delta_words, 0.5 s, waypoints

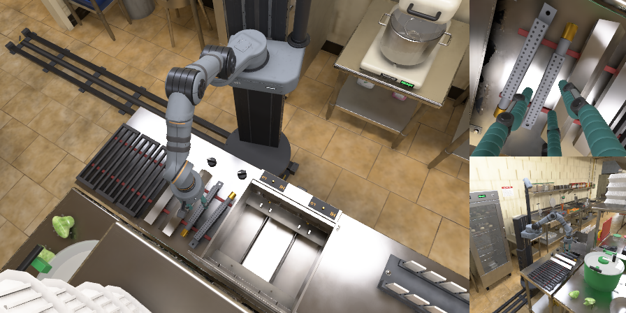R -225 1103 362, 0 100 1, -84 1 -54, 50. Base. Camera 2072, -7 89 44, 100 8 0

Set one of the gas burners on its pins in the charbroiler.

R left 1 down 60 away 2 cw 6 B500500500
